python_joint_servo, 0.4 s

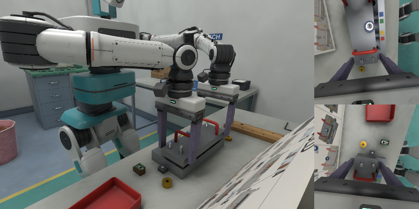R joints 88 32 -93 87 -92 85 -24, 511 -155 65, 0 0 -100, -98 18 0, 96. L joints 96 9 -108 64 103 -77 -48, 552 49 66, 0 0 -100, -98 18 0, 96. Torso joints 316. Base. Camera 699 -528 344, -53 78 -32, 82 57 1
right.servo_j([1.534, 0.557, -1.631, 1.515, -1.600, 1.491, -0.428])
right.gripper.move(0.096)
left.servo_j([1.673, 0.158, -1.883, 1.118, 1.794, -1.351, -0.832])
left.gripper.move(0.096)
torso.move(0.316)
base.move(0.000, 0.000, 0.000)

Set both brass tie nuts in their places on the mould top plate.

right.servo_j([1.588, 0.621, -1.600, 1.514, -1.554, 1.552, -0.682])
right.gripper.move(0.061)
left.servo_j([1.754, 0.179, -1.889, 1.087, 1.864, -1.406, -0.603])
left.gripper.move(0.057)
